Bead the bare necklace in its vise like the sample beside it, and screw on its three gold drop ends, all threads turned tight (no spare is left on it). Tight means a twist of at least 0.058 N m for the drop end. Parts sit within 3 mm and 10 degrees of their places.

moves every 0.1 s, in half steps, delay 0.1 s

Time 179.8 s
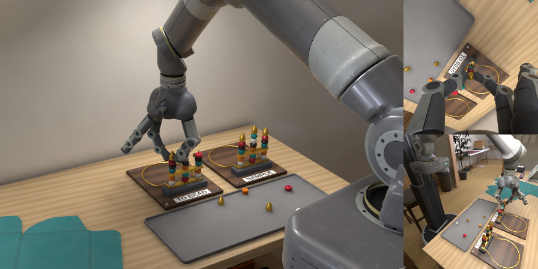C525 R488668580500600500412500547010t500482676i530610669m500515678r470612666e521546503

R500498500500576500500i500493504r500492505
R500498500500582500500i500493504r500492505
R500498500500584500500i500493504r500492504e473514480
R500498500500584500500i500494503r500491504
R500498500500584500500
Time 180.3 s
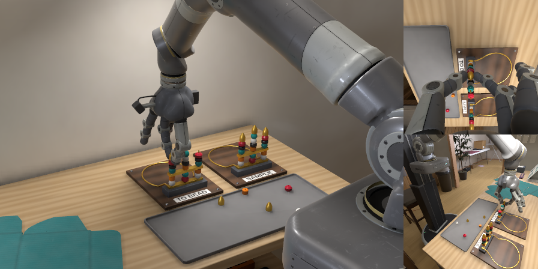C525 R488668580500600500467500594009t500482675i530601674m500515678r470600674e514549498

R498498500500578500500
R498500500500566500500i500497501
R496498500500544500500
R494498500i500497501m500480491r500499501
R494498500502502502500
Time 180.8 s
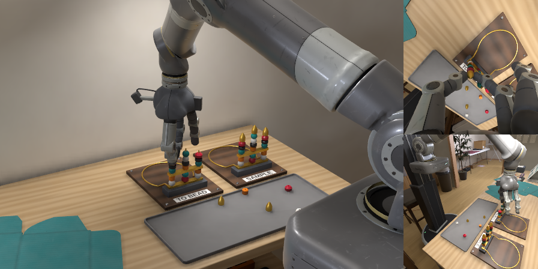C525 R489668580501600499525500597009t500482675i530596676m500514677r470595676e510552496

hold
R494498502500500500500
hold
hold
R500500500500500500500
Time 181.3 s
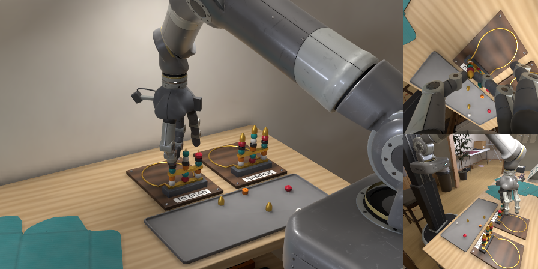C525 R489668580501600500525500597008t500482675i530595676m500514677r470594676e510552496

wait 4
R500500500
hold
hold
hold
Rt500509497m500487495
Rt500502499m500497499
Rt500499500m500501500
Rt500498500m500502500
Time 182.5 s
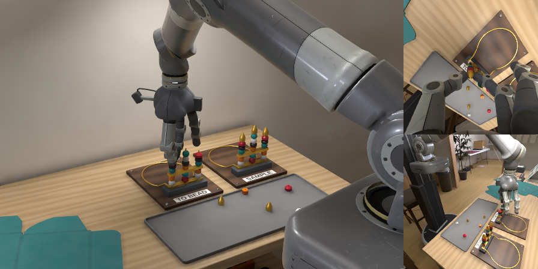C525 R489668579501600500525500597010t500482675i530595676m500515678r470594676e510551496

Rt500497500m500503500
Rt500495500i500504498m500505500r500504498
Rt500495500i500515492m500505500r500516492
Rt500497500i500520489r500520489
Rt500499500i500519488r500518488
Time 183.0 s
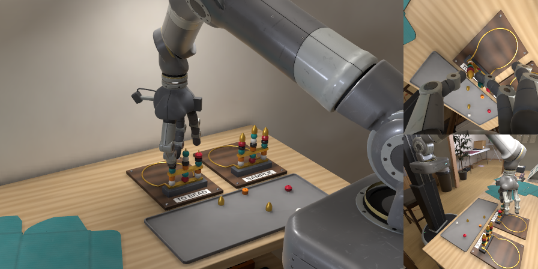C525 R489668580501600500525500597021t500476676i530604672m500521678r470605672e510551496

Ri500515489m500501500r500513490
Ri500510492r500510492
Ri500506495r500507494
hold
Rr500502498
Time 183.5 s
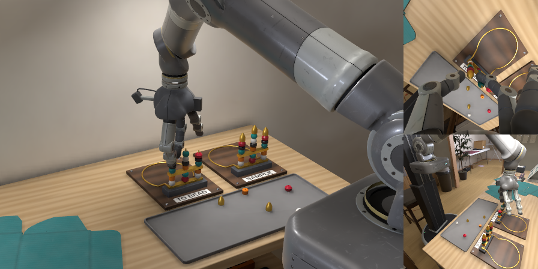C525 R489668580501600500525500597023t500476676i530623658m500522678r470623658e510551496

Ri500501499
R498496500m500501500
R496482500
R496466500500494502500
R502448500500478502500
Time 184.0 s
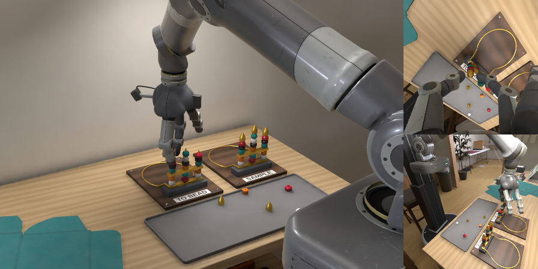C525 R488664580500600500523500597024t500476676i530624657m500523678r470624657e511549495

R514448497500458500500
R531470490500432500500
R545498485500412498500
R547512487500404498500
R541520487500400500500
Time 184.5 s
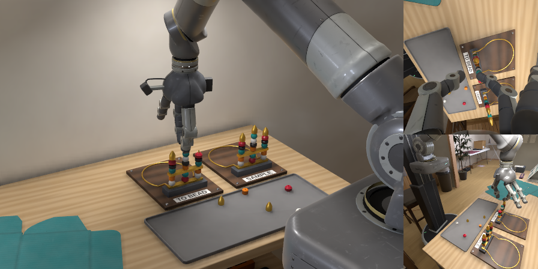C525 R497658577500600500457500590024t500476676i530625657m500523678r470624657e521537496

R537524488498400500500e539482522
R537526490500400500500e535488522
R535528490500400500500e542488523
R537532488500400498500
R541540487500400500500
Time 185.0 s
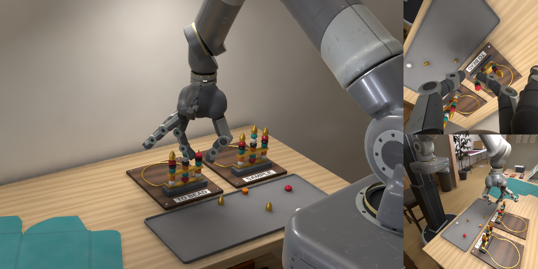C525 R508666574500600500401500514024t500476676i530625657m500523678r470624657e533533503

R545550487500414500500
R547564487500452500500
R541568487500486500500
R524554493500498500500
R510532495
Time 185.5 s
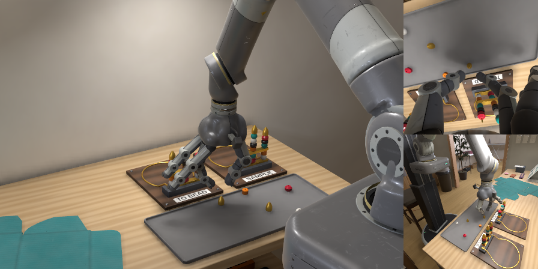C525 R518682571500600500404500472024t500476676i530625657m500523678r470624657e540537511

R504512498
hold
R500500500
hold
R500506500
R500522500
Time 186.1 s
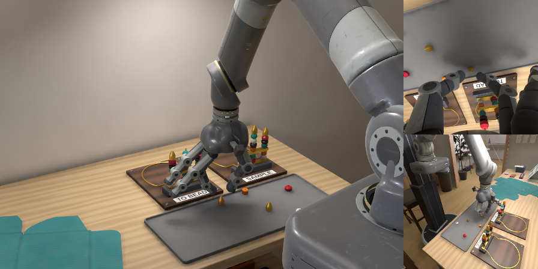C525 R519684570500600500404500473024t500476676i530625657m500523678r470624657e540539512

R500534500
R500528502
R500518500
R500508500
R500504500
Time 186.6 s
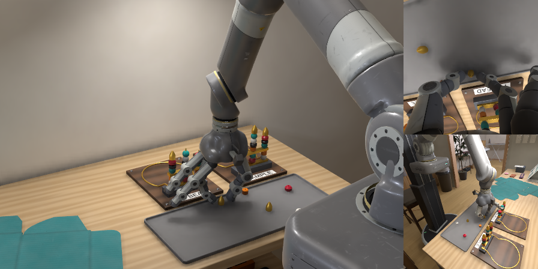C525 R519691570500600500404500473024t500476676i530625657m500523678r470624657e539543514

hold
hold
Rt500501500m500499500
Rt500505500m500495500
hold
Rt500505500m500495500
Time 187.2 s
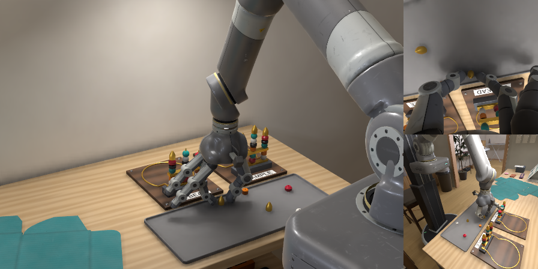C525 R519691570500600500404500473019t500478676i530625657m500520678r470624657e539543514

Rt500505500m500495500
Rt500504500m500495500
Rt500502500m500499500
Rt500502499i500498502m500496498r500498502
Ri500494505r500496504
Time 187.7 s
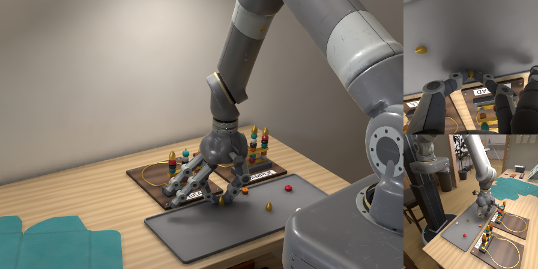C525 R519691570500600500404500473011t500482676i530624657m500516678r470624657e539543514

Rt500503499i500494505m500494498r500494505
Ri500495504r500492506
R500490500i500494505r500492506
R500476500i500494504r500494505
R500450500
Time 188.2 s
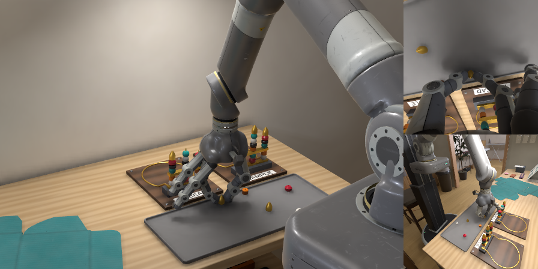C525 R519689570500600500404500473010t500482676i530615665m500515678r470614666e539541513

R500424500e504452468
R496402504i500498502m500496499
R491390509498502500500
R478396531498510498500
R460414559500518498500i500500499m500495498
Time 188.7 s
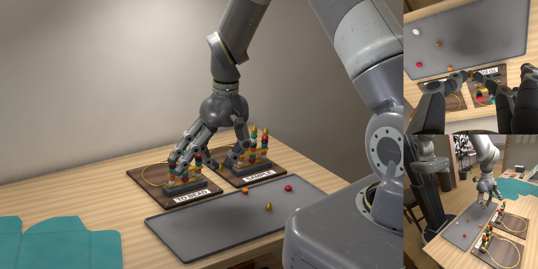C525 R516662574500600500403500476010t500482676i530611668m500516678r470612667e542528504

R444450572500522500500
R445486574498522500500i500500499
R457510557498516500500
R476520532500508500500
R491514513502504500500
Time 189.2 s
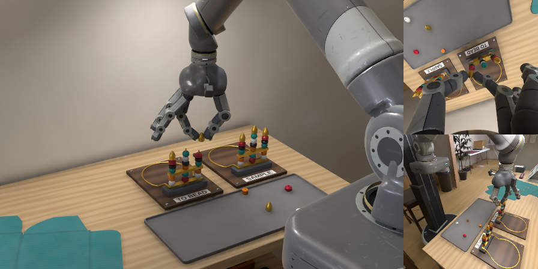C525 R504658590500600499400500491010t500482676i530611667m500515678r470612667e536540510

hold
hold
R500514500
R500528500
R502528502
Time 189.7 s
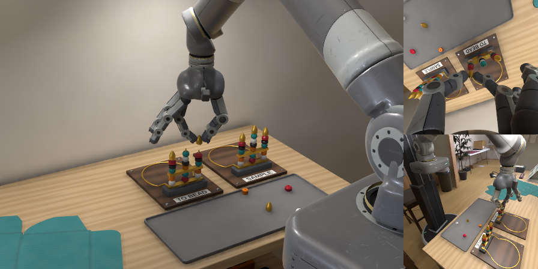C525 R504662590500600500400500492010t500482676i530611667m500515678r470612667e535542511

R502518502
R500512500
R500510498
R500510498
R500506500
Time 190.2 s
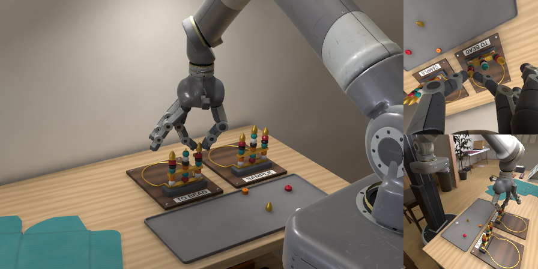C525 R504665590500600500400500492010t500483676i530611667m500516678r470612667e535543512

hold
hold
R500500500500524500500t500504499i500499501m500494498
R500500500500554500500i500496503m500493497r500498501
R500500500500580500500t500505498i500495503m500492497r500497502
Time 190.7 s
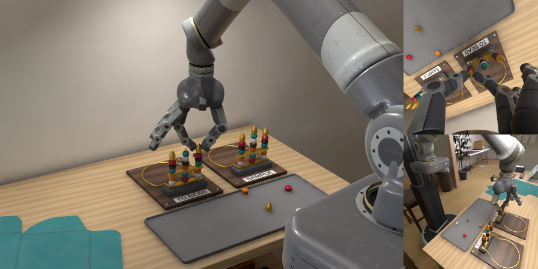C525 R504665590500600500401500512009t500483676i530610668m500516678r470611668e533544511

R500500500500600500500i500493504r500496503e465510482
R500500500500608500500i500494504r500495503
R500500500500610500500i500495503r500497502
R500500500500610500500
R500500500500608500500i500498501r500498501
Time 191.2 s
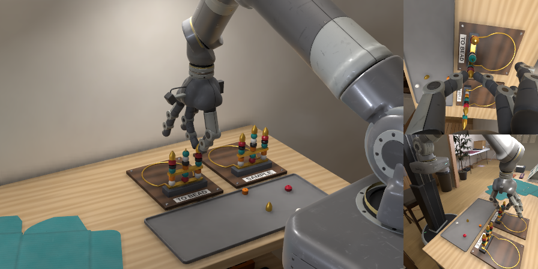C525 R504665590500600500459500591009t500483676i530601673m500515678r470607671e524547507

R500500500500608500500
R502500500500606500500e463522480
R500500502500588500500r500498501
R500500500502564498500
R500500500502532500500
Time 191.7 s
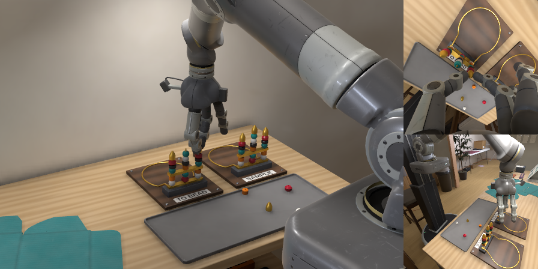C525 R504665590500600500545500589009t500483676i530601673m500515678r470603673e516552502

R500500500500508500500
Ri500499500m500493498r500498501
R500500502500500500500
hold
Rt500504498m500495498
R500498500t500501499m500499499
R500496500500496500500t500499500m500501500r500501500
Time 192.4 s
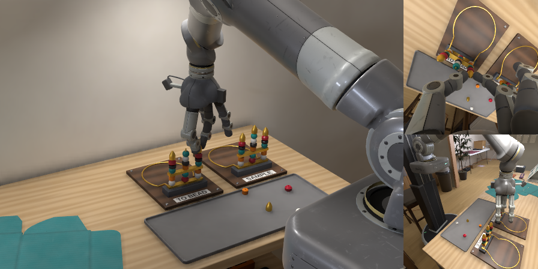C525 R504665590500600500549500587009t500482676i530599674m500515678r470601673e516552502

R500494500500476500500t500498500m500502500
R500494500500450500500
R502494500500420500500t500499500i500503499m500502500r500502498
R500496500500398500500i500512493r500511493
R500498500500392500500i500515491r500517488
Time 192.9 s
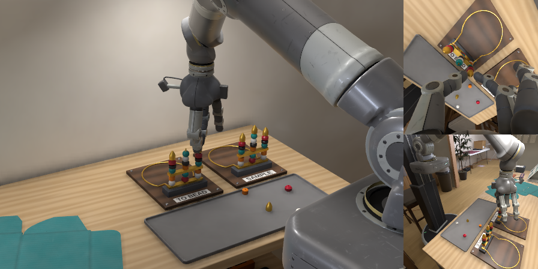C525 R504664590500600500503500600013t500481676i530602673m500517678r470603672e521548505

R500498500500390500500i500515490r500514490
R500500500500390500500i500512492r500511491
R500500500500390500500i500509493r500507494
R500500500500390498500i500506495e527492514
R500498498500390498500
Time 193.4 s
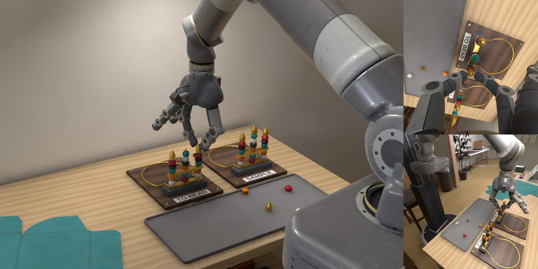C525 R504664590500600500413500550014t500481676i530622660m500518678r470623659e531544509

R500500498500390500500i500504496
R502500500498390500500r500501499
R502500500498390500500
R498500500500392500500i500504496e527498512
R500500500500390500500
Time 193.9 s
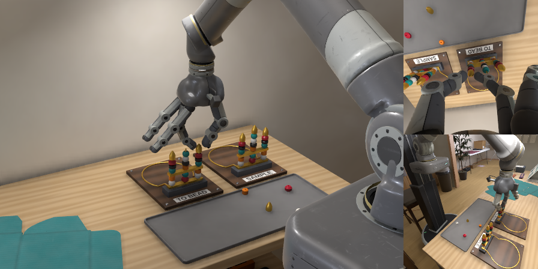C525 R504664590500600500415500448014t500481676i530622660m500518678r470624657e540542514

R500502498500394500500
R502504500500414500500
R500506500500438500500
R500504500500466500500
hold
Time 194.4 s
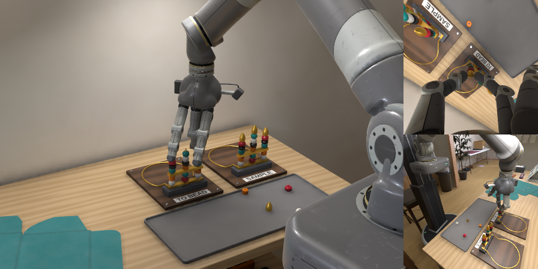C525 R504665590500600500479500402014t500481676i530622660m500518678r470625657e545543517

hold
hold
Rt500505500i500503497m500495500
hold
Rm500495500
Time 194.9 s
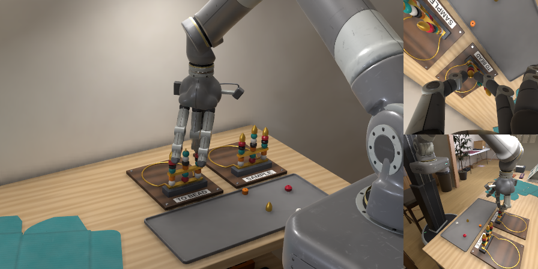C525 R504665590500600500480500402009t500483676i530621661m500515679r470625657e545543517

Rt500501500m500497499
Rt500504498i500501499m500493497r500495504
Ri500497503r500493506
R500500500500512500500t500506498i500495504m500491497r500492506
R500500500500536500500i500494504r500492506
R500500500500566500500i500495504r500492506
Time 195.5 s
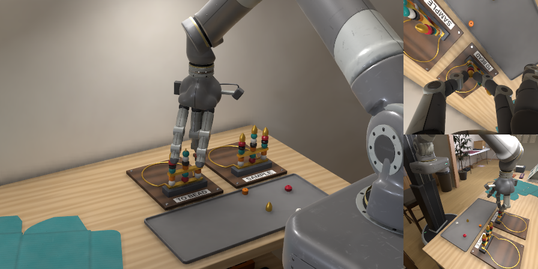C525 R504665590500600500468500405007t500484676i530615665m500514678r470616664e544543517

R498500500500592500500t500505498i500494504r500492505e469500486
R500500500500608500500i500494504r500492505
R500500500500612500500i500497502r500492505
R500500500500612500500i500497502r500494504
R500500502500610500500i500497502r500494503
